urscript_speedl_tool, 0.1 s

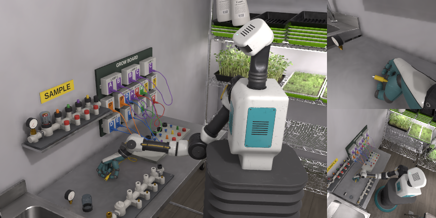R -269 977 1387, -14 86 -49, -96 0 27, 14, tips 17 26 107, 17 67 108, 6 44 74, -10 40 66, -22 39 59. Base. Camera 975, 0 40 92, 100 0 0

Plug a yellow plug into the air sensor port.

speedl(in_tool([0.000, 0.000, 0.000, 0.00, 0.00, 0.00]), a=5)
rq_move(217)
set_thumb([0.000, 0.000, 0.000])
set_index([0.000, 0.000, 0.000])
set_middle([0.000, 0.000, 0.000])
set_ring([0.000, 0.000, 0.000])
set_little([0.000, 0.000, 0.000])
set_base([0.000, 0.000, 0.00])
